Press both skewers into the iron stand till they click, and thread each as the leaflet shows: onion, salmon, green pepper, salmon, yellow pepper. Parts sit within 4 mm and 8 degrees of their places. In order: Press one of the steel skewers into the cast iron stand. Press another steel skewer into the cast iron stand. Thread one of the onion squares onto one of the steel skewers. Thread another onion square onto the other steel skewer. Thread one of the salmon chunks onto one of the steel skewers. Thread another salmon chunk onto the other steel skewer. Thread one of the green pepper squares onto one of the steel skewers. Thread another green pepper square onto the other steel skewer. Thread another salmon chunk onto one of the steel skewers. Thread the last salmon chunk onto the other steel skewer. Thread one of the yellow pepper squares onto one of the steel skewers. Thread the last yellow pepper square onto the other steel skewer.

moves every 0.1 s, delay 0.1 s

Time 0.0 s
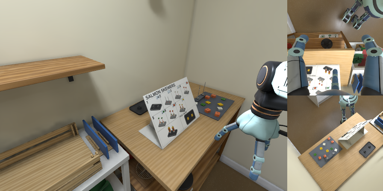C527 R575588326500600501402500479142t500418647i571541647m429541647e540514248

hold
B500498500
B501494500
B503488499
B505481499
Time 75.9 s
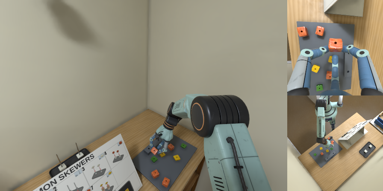C527 R516654383465592484470505595026t500476646i521513646m489507642e540549320

R540525481489512495500
R530528486492509497500
R519530491495506498500
R509528495
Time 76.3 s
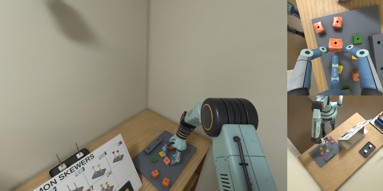C527 R533665375467591477488521597026t500476646i521513646m489507642e548552323

R503522498
R500512500500500499500
R500504500
hold
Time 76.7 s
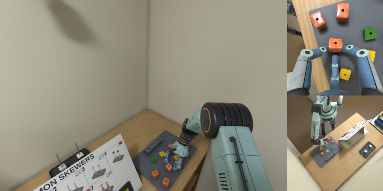C527 R535674373467591475491523597026t500476646i521513646m489507642e549558326

R500500500
hold
R500502500
R500504500
R500506500
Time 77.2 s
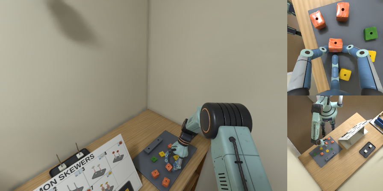C527 R535675373467591475491523597026t500476646i521513646m489507642e549558326

R500506501
R500506501
R500498500
Ri493489496m498502502
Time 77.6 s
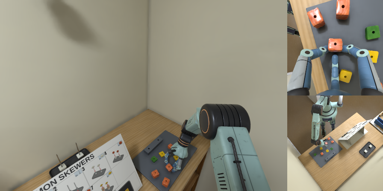C527 R535677374467591475491523597025t500476646i522513646m490506641e550559327

Rm499501501
hold
hold
hold
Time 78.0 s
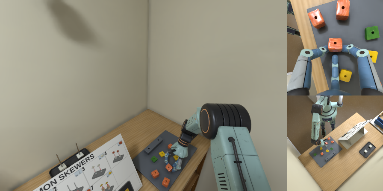C527 R535676373467591475491523597026t500476646i522513646m488507643e549559327

Rt500497499i502502499
hold
Rt500497499i502501499
Rt500497499i503501500
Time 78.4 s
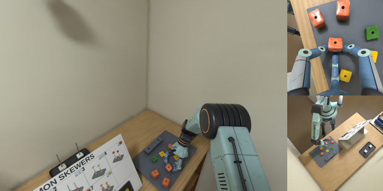C527 R535676373467591475491523597030t500473646i524514646m488507643e549559327

Rt500495500i505502501
Rt500493501
Rt500492502i505503501
Rt500495501i504503501
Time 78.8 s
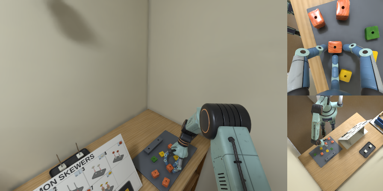C527 R535676373467591475491523597037t500467646i528516646m488507643e549559327

hold
Rt500499500i502501500
hold
hold
R499490500t500503500i497499500m482510504
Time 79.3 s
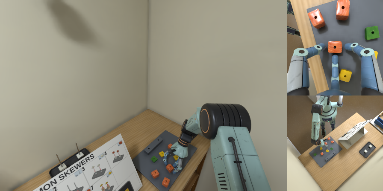C527 R535676373467591475491523597042t500463647i532518647m488507643e549559327

R499480500501499500500
R499481499502495502500t500503500
R498488498503490504500i499499500
R498494498504487505500
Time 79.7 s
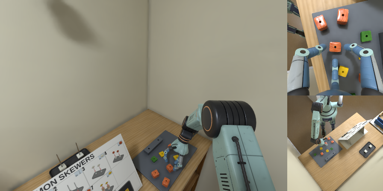C527 R535670373467591476486521597051t500466647i529517647m472516646e549555324

R497497498504485506500
R497498498505484506500
R497499498505484506500
R497499498505485506500
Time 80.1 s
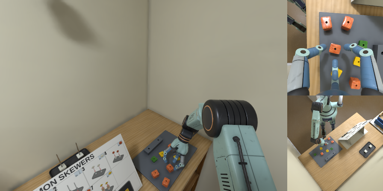C527 R534668372465590475462511592052t500466647i529517647m471517646e549554324

R497499498505485506500
R497499498505486506500
R497499498506485507500
R497498498506485507500
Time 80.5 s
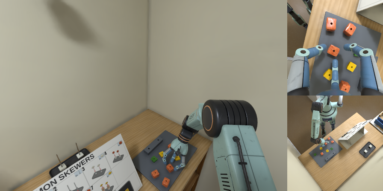C527 R532668371463589473442500581052t500466647i529517647m471517646e549554324

R497498498506485506500
R497499498506485506500
R496499498506486506500
R497499498506486506500
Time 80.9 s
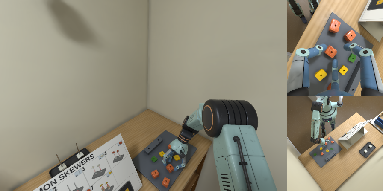C527 R531667370460588473426487566052t500466647i529517647m471517646e549554323

R497498498505486506500
R498499499504489505500
R498500500503492504500
R499500499502496502500
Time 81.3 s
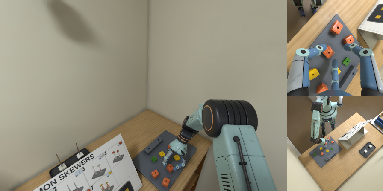C527 R529666370459586472416476549052t500466647i529517647m471517646e549554324

hold
hold
hold
R500508501500498500500
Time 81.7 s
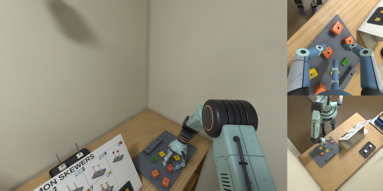C527 R529666369458586472416475547052t500466647i529517647m471517646e549554324

R501515500500496500500
R500516500
R500513500500499500500
hold
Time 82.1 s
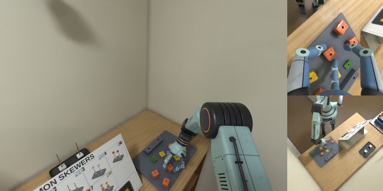C527 R529672369459586470414475544052t500466647i529517647m471517646e549557326

R500502500
hold
hold
Rt500506500i495497500m505497500
Rt500502500i498499500m502499500
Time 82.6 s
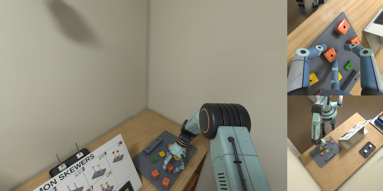C527 R529673369459586470414475544051t500466647i529517647m471517646e549558327

Rt500505498i493496498m506496498
Rt500505500i495497500m504498500
Rt500504500
Rt500498501i497498501m498501501
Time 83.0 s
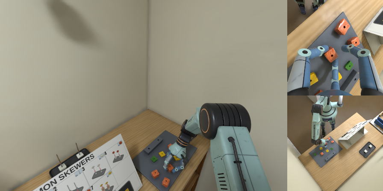C527 R529673369459586470414475544039t500472646i523513646m476514646e549558327

Rt500501500i499500500m501499500
Rt500505499i495497498m505496498
Rt500509497i491495496m511493496
Rt500509497i491494496m511493496
R500498500t500509497i493496497m510492496
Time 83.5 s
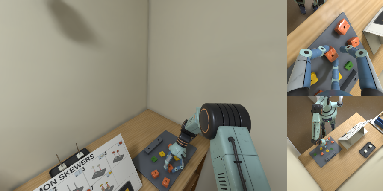C527 R529673369459586470414475544033t500474646i518510645m478515646e549558326

R500488500t500509497m508491496
R499477501m507490496
R490470506501503499500
R479468511501505499500
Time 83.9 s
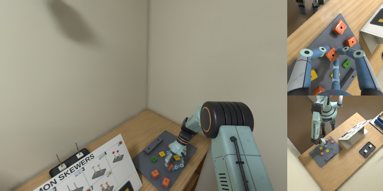C527 R529668370459586470414475544026t500475646i512507642m480515646e549555325

R468471517501508498500
R462475522501510497500m506489496
R459476524501511498500
R458476524501512498500
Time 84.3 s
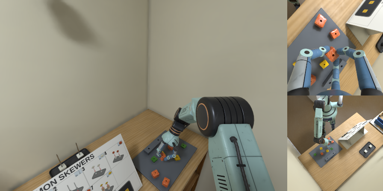C527 R517655377459588476419477553026t500475646i512507642m480515646e542550321

R458476523502512499500
R458476523502512499500
R458476524502512499500m506488496
R459477524502511499500
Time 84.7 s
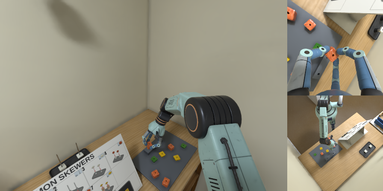C527 R498645387458590485429478567026t500475646i511507642m480515646e534549320

R458477523502511500500
R458477523502512500500
R459476523502512500500
R458477522502511501500
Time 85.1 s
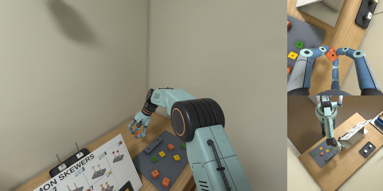C527 R479634398458591495441477578026t500475646i511506642m479514646e526552320

R455478520502512501500
R453482515502513501500
R450487506501513501500
R448492497501513501500
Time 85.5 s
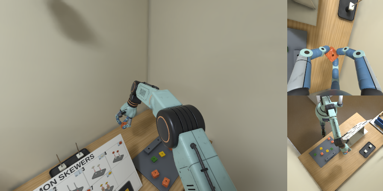C527 R460625406458591504456475586026t500475646i511506642m479514646e517559322

R449498487500513501500
R450503480500513501500
R452507476500512501500
R454508474500511501500
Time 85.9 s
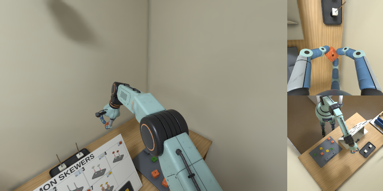C527 R437623402459590512474475593026t500475646i511506642m479514646e505561318

R455508473500511501500
R454509472499511501500
R454509473500511501500
R454509474500511502500
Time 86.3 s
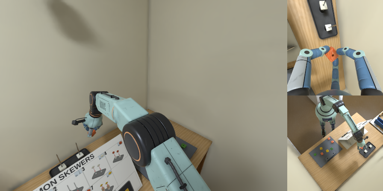C527 R417627390460590519491476597026t500475646i511506642m479514646e496559311

R454508473501511503500
R454509473501511503500
R453509472501511503500
R456509474501510503500
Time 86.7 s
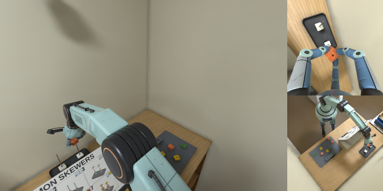C527 R397631379461588526508475597026t500475646i511506642m479514646e485563304

R464507479501508503500
R473505485501506502500
R486502492501504502500m506488496
R495501497
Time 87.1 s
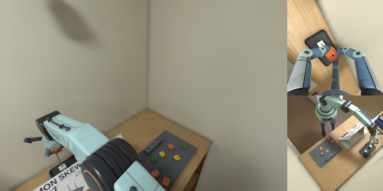C527 R381634370462587532521475595026t500475646i511506642m479514646e475571299

hold
hold
hold
R502505499
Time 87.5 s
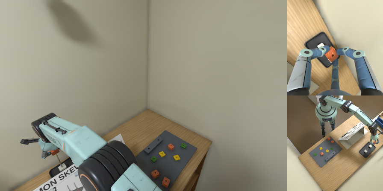C527 R380634369461586533523475594026t500475646i511506642m478513646e475571298

R503510498
R502514499
R501519500
R500529500500499499500
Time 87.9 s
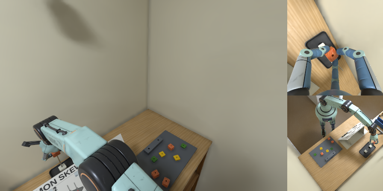C527 R380638368461586533523475594026t500475646i511506642m478513646e475571298

R500539500
R500542500
R500538500
R500527500
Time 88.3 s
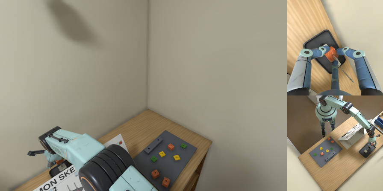C527 R380653368462587532521475594026t500475646i511506642m478513646e473577300

R501517500
R501507499
R500502499
hold
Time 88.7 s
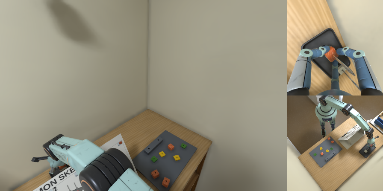C527 R381662368461586532522474594026t500475646i511506642m478513646e472580300

R500500500
Rt500506498m506493497
Rt500502499m502497499
Rt500499500i501501500m499500500
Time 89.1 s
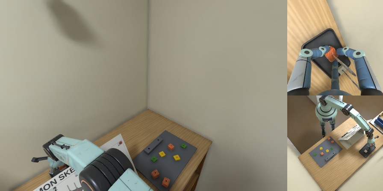C527 R380662368461586532522474594026t500475646i511506642m478513646e472580300

Rt500497500i503502500m497501500
Rt500495500i505503501m496502500
Rt500491500i513507503m493504500
Rt500494500i514508503m494503500
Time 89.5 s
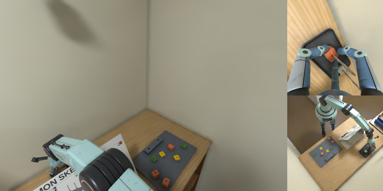C527 R380662368461586532522474594035t500470646i514509643m474515647e472580300

Rt500498500i512507503m497501500
R500498500i507504502
R500487500i504502501
R500474500500499500500
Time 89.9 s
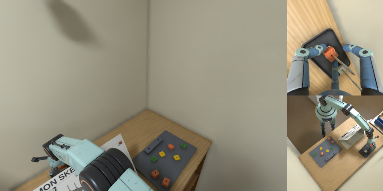C527 R381661368461586532522474594051t500466646i528516646m470517647e472580300

R500461500500495499500
R501451501500492498500
R506450505500490497500
R514454510499488497500
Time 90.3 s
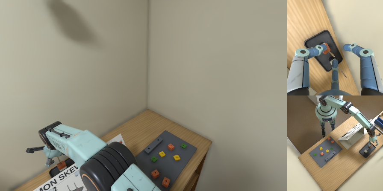C527 R381643369460587529513474596052t500466646i529517646m470517647e474574300

R527471518499488498500
R540488526500489498500
R546496529500489498500
R545498529500490499500
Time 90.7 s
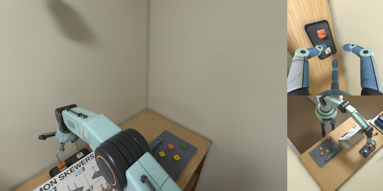C527 R394632377459588522495473596052t500466646i529517646m470517647e482566304

R546499530501490499500
R545499529501490499500
R546498529500489499500
R546499529500489499500
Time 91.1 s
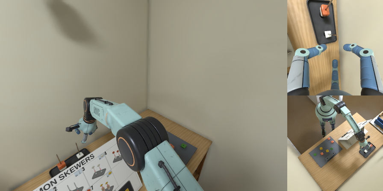C527 R414632390457589517480472594052t500466646i529517646m470517647e493562311

R546499530501490499500
R545499528501490499500
R546501526500489499500
R548503524500489499500
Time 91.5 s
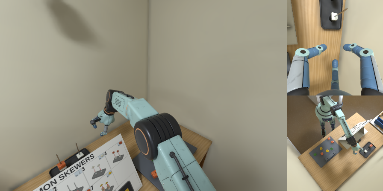C527 R435631402456589511465472589052t500466646i529517646m470517647e503564319

R549506519501489500500
R551510515501489500500
R551513509500489500500
R551516504500489500500
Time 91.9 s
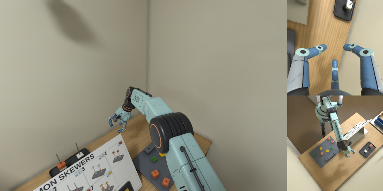C527 R456634410455589504450471582052t500466646i529517646m470517647e513568326

R550517500500490500500
R550519498500490500500
R549519498500489500500
R549519497500489501500
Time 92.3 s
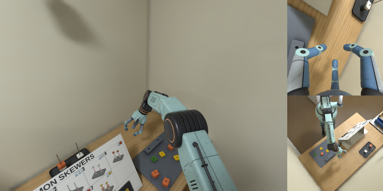C527 R478642410454589497438470572052t500466646i529517646m470517647e524567329

R551520497500490501500
R551520497500490501500
R549519497500489501500
R549519497500489501500
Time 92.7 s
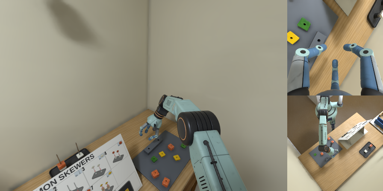C527 R500651408453588490428468561052t500466646i529517646m470517647e535569332

R550520498500490501500
R549520498500490502500
R550521497500490502500
R548519497500490502500
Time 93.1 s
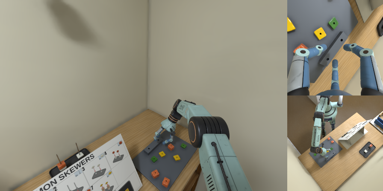C527 R522660407453587483420466549052t500466646i529517646m470517647e546576335

R539515498500492502500
R528512499500494501500
R514506499
R505502499500499500500
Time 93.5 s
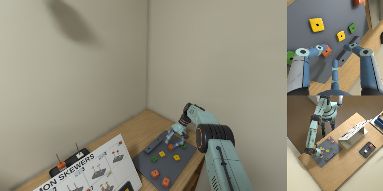C527 R537666406453585478416464540052t500466646i529517646m470517647e555587337

hold
hold
R499509500501498500500
R498518500502497501500
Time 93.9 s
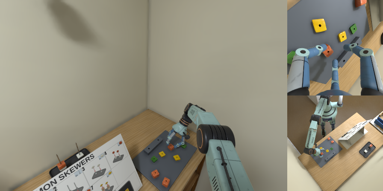C527 R538666406453585478415464539052t500466646i529517646m470517647e556587337

R499518500
R500513500
R500507500
R500502500
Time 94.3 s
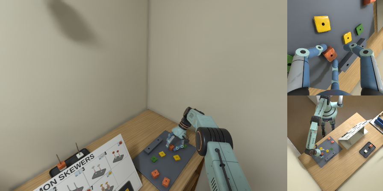C527 R538673406453585478415462537052t500466646i529517646m470517647e556591338

hold
hold
Rt500511500i490495500m510494500
Rt500503499i497498499m504498499
Rt500503500i498499500m503498500
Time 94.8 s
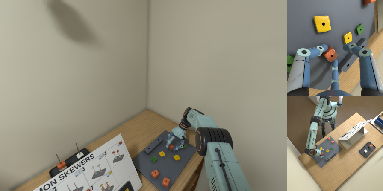C527 R538673406453585478415463537042t500471647i525515646m474515647e556592338

Ri496498500
Rt500499501i497498501
Rt500499500
Rt500501500m502499500
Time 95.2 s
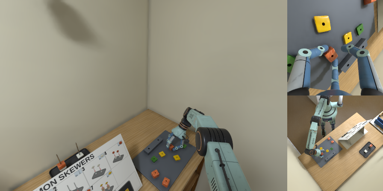C527 R538673406453585478415463537040t500471647i522513647m474515647e556592338

Rt500506499i495497498m506497498
Rt500509497i491495496m510494496
Rt500509497i490494495m511493495
R500494500
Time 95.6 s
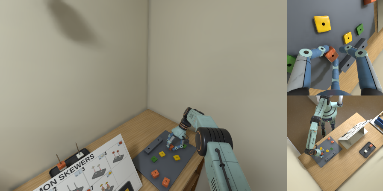C527 R538673406453585478415463537031t500474646i516509644m478515646e556591338

R500483500t500508498m508491497
R493475501500502499500t500509497i498499500m506491497
R481474503500505498500
R467477506500508497500
